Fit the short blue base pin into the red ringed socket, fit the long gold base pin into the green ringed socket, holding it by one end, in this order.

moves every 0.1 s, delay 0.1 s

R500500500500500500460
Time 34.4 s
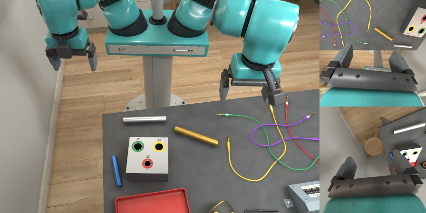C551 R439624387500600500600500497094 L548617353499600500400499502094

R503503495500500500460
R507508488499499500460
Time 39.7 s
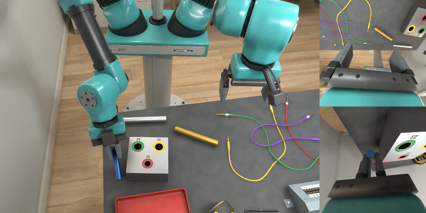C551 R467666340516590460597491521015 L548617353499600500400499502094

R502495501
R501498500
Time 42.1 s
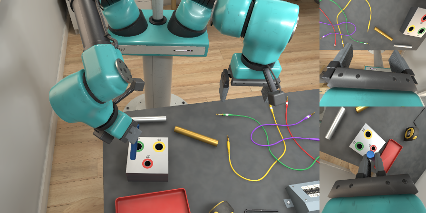C551 R483636337547587514569474433015 L548617353499600500400499502094

R507500497512512494500
R507501497512512493500
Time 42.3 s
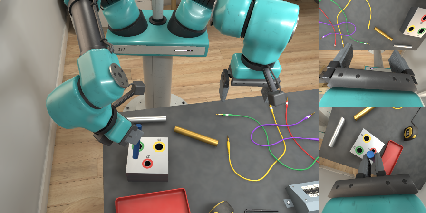C551 R484636336552583518561477424015 L548617353499600500400499502094

R505503496512511493500
R504504496512511493500
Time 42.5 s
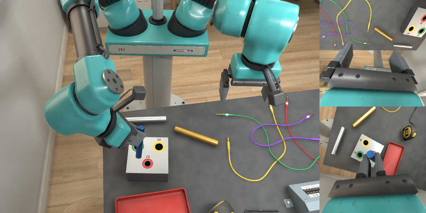C551 R486636335559579520553482417015 L548617353499600500400499502094

R504506496512512493500
R504507496512512493500
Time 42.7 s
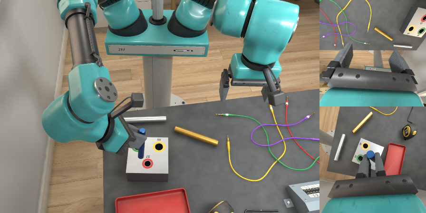C551 R487638334564573522545487411015 L548617353499600500400499502094

R503513497512511494500
R503517497511510494500
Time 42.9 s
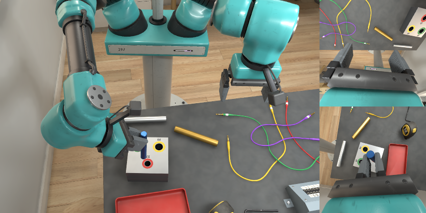C551 R488640334570568522536494407015 L548617353499600500400499502094

R503518499507506496500
R502516500
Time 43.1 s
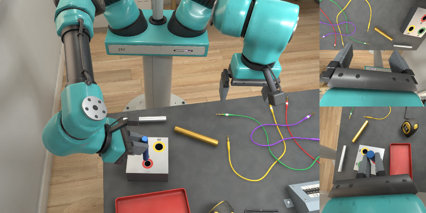C551 R488644333574563523529500404015 L548617353499600500400499502094

R501511501
R500507500
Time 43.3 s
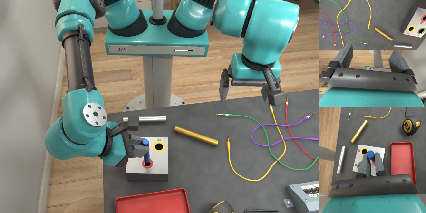C551 R489647333574563523529501404015 L548617353499600500400499502094

R500502500
hold
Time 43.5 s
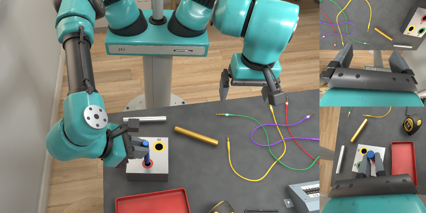C551 R489648333574563523529501404015 L548617353499600500400499502094

hold
hold
hold
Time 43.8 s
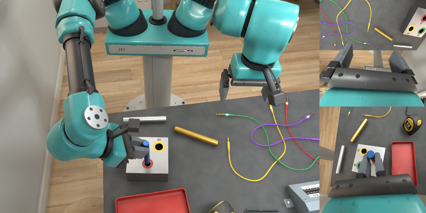C551 R489648333574563523529501404015 L548617353499600500400499502094

R500501500
R500504499
R500506499
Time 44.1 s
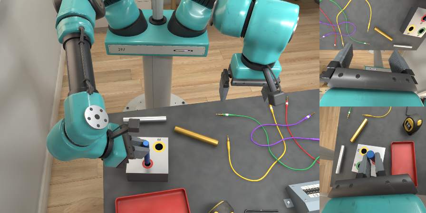C551 R489648333574563523529500404015 L548617353499600500400499502094

R501506500501500500500
R501505500
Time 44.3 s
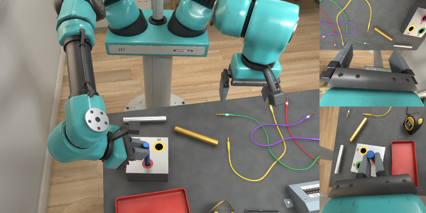C551 R489650333574563523529501404015 L548617353499600500400499502094

R500505500
R499505500
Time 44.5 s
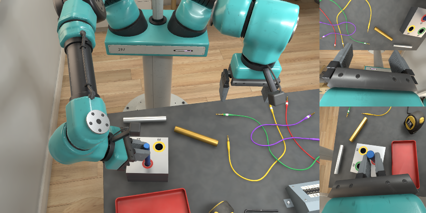C551 R489651333574563523529501404015 L548617353499600500400499502094

R500506500
R500506500
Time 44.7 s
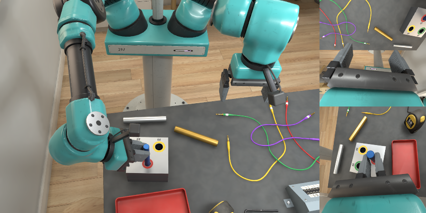C551 R489652333574563523529501404015 L548617353499600500400499502094

R500506500
R500506500
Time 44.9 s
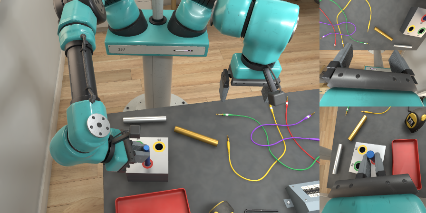C551 R489653333574563523529501404015 L548617353499600500400499502094

R500505500
R500505500
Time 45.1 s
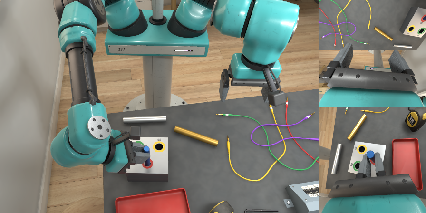C551 R489655333574563523529501404015 L548617353499600500400499502094

R500505500
R500506500
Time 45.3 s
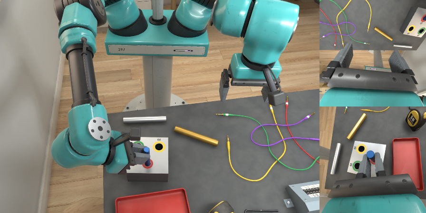C551 R489656333574563523529501404015 L548617353499600500400499502094

R500505500
R500506500
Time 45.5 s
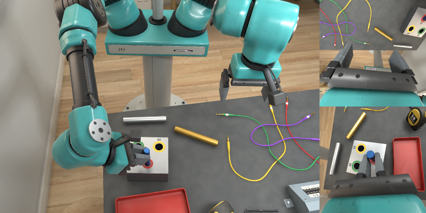C551 R489657333574563523529501404015 L548617353499600500400499502094

R500505500
R500506500
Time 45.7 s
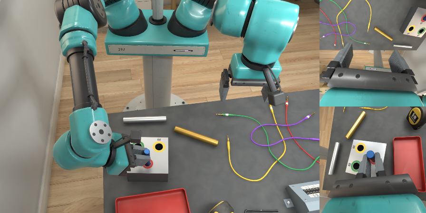C551 R489659333574563523529501404015 L548617353499600500400499502094

R500506500
R500506500
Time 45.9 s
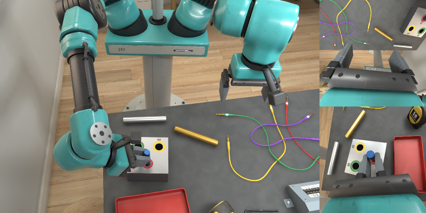C551 R489660333574563523529501404015 L548617353499600500400499502094

R500505500
R500506500
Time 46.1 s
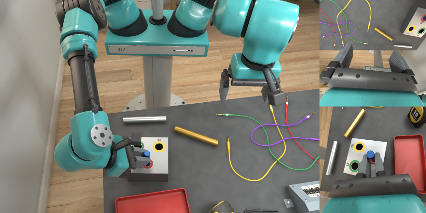C551 R489661333574563523529501404015 L548617353499600500400499502094

R500506500
R500505500
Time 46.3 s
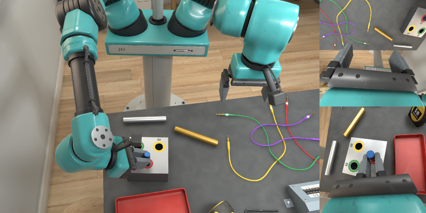C551 R489662333574563523529501404015 L548617353499600500400499502094

R500505500
R500504500
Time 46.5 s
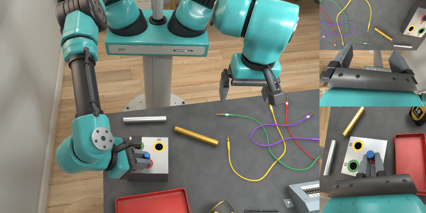C551 R489664333574563523529501404015 L548617353499600500400499502094

R500500500
hold
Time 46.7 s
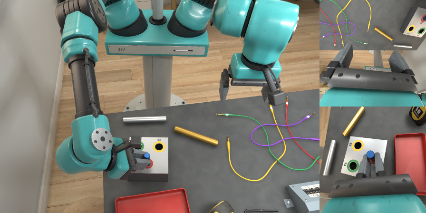C551 R489664333575563523529501404015 L548617353499600500400499502094

hold
hold
hold
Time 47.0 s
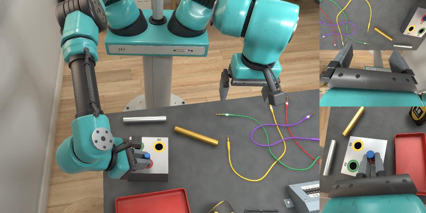C551 R489664333574563523529501404015 L548617353499600500400499502094

hold
R500500500500500500520
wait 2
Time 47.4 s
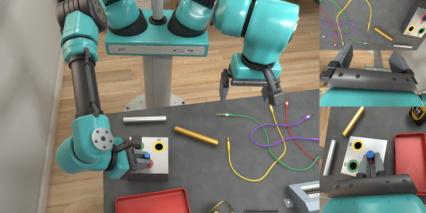C551 R489664333574563523529501404015 L548617353499600500400499502094

hold
hold
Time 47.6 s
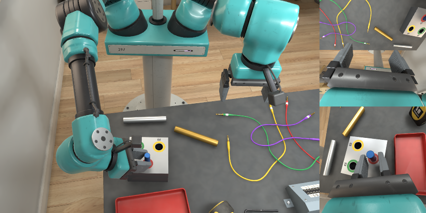C551 R489664333574563523529501404033 L548617353499600500400499502094

hold
R493494499 L498508501501498501460
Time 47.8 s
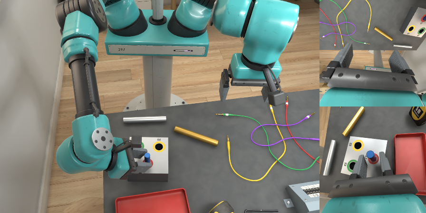C551 R489664333574563523529501404035 L548617353499600500400499502094

R486488500 L496516503502495501460
R480479505 L495520504504491502460
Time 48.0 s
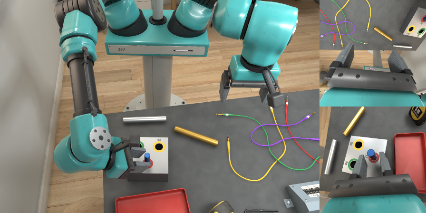C551 R487662333574563523529501404035 L548619354498600501400498499084

R477473513 L495521504505487503468
R478470524 L495523505506485504500
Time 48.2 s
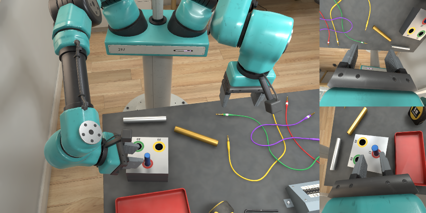C551 R482657335574563523529501404035 L547624355496600504400497491066

R483472534 L494523505506485504500
R488474540 L494523504506484504500
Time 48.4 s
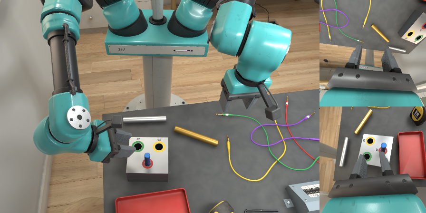C551 R478650341574563523529501404035 L545629356493599508402494480049

R492478543 L494523504506483504500
R496480545 L495523504507484505500
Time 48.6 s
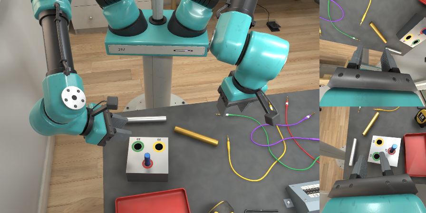C551 R475645350574563523528501404035 L544634356488599512406493467048

R497482546 L495522504507484505500
R500483548 L495522504506484504500
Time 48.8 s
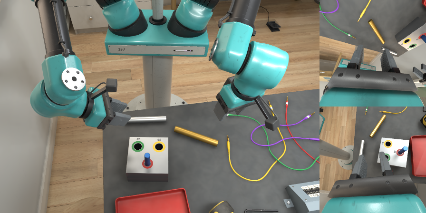C551 R475641360574563523528501404035 L543639357483597515411492455048

R502484547 L495522503506484504500
R502486545 L495522503506484504500
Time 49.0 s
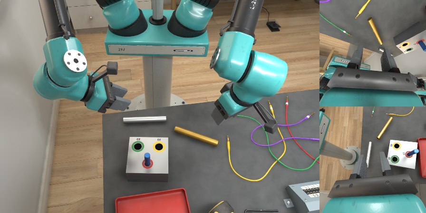C551 R475637371574563523528501404035 L542644358478596518418492444048

R502489541 L495521503507484504500
R502491531 L496521503507484504500
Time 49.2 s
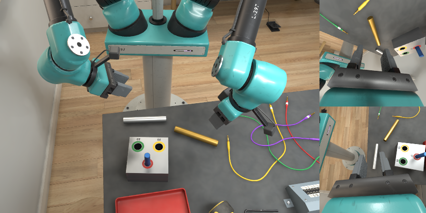C551 R475634380574563523528501404035 L540649359473594519425492434048

R502494519 L497521502506484504500
R501497510 L496521502506484505500
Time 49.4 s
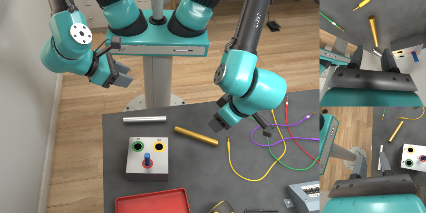C551 R475632386574563523528501404035 L540653359468592521434494425048

R501499506 L497520501506484505500
L497520500506485504500
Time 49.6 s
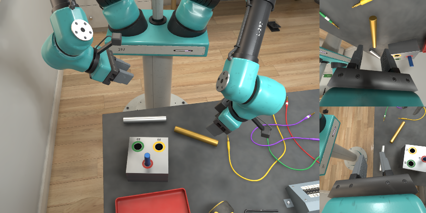C551 R475632388574563523529501404035 L539658360462590521445495417048

L497519501506486503500
L499517501504490502500
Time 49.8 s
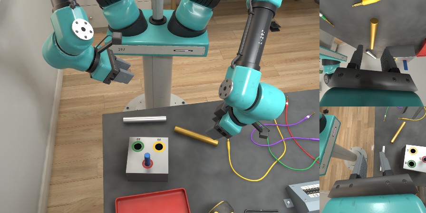C551 R475632389574563523529501404035 L538662360457588520455498411048

L500515500501495502500
L499511500
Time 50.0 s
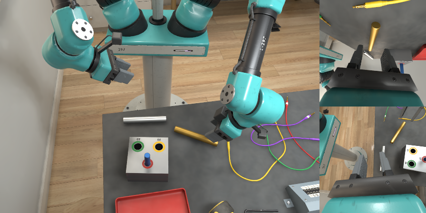C551 R475632389574563523529501404035 L538666360454587520460500408048

L499505500500499500500
L500501500
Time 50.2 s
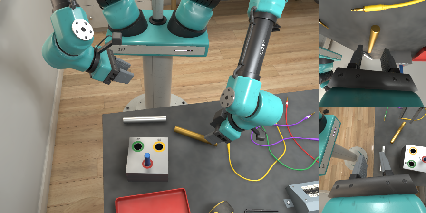C551 R475632389574563523529501404035 L538668360453586519461499408048

hold
hold
L500500500
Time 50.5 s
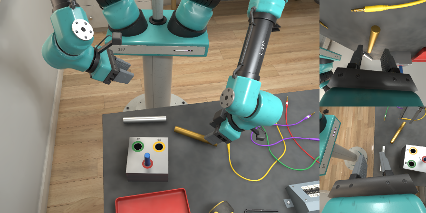C551 R475632389574563523529501404035 L538668360454587519462500408048

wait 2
L500508501
L500516502501501500500
